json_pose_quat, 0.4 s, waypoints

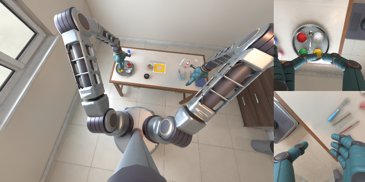R 600 -541 928, 0 0 -100, 77 -64 0, 96, tips 0 -63 232, 37 60 234, 0 61 235, -37 60 235. L 716 277 911, 3 -7 -100, -100 -7 -2, 16, tips 0 24 208, 37 -164 207, 0 -20 211, -37 -164 207. Camera 33 6 1870, 35 5 -93, 14 -99 0
{"right": {"position": [0.600, -0.541, 0.928], "rotation": [0.001, 0.907, 0.422, -0.001], "gripper": 0.096, "thumb": [0.000, -0.063, 0.232], "index": [0.037, 0.060, 0.234], "middle": [0.000, 0.061, 0.235], "ring": [-0.037, 0.060, 0.235]}, "left": {"position": [0.716, 0.277, 0.911], "rotation": [0.016, 0.732, -0.680, 0.035], "gripper": 0.016, "thumb": [0.000, 0.024, 0.208], "index": [0.037, -0.164, 0.207], "middle": [0.000, -0.020, 0.211], "ring": [-0.037, -0.164, 0.207]}}

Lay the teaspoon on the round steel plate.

{"done": true}
